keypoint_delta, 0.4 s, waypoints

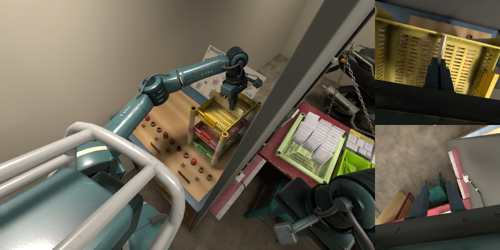R 232 425 54, 0 100 0, -59 0 81, 32. L 218 556 494, 16 97 -18, -72 -1 -69, 2. Base. Camera 897, 4 82 58, 100 -5 0

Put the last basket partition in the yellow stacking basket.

R499500500502500500502500500 L500511500503500503497500497 B499500500
